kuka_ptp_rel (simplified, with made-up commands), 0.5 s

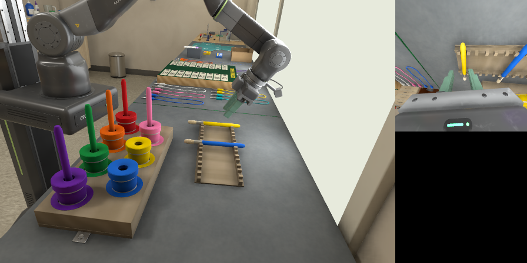R joints -17 65 56 9 88 -3, 582 130 76, -51 0 -86, 25 -95 -15, 34. Torso joints 458. Camera 693 -635 382, -23 86 -46, 95 30 7

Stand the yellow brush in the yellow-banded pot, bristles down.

PTP_REL {A1 0.09, A2 1.29, A3 -0.12, A4 -0.04, A5 -1.13, A6 -0.25}
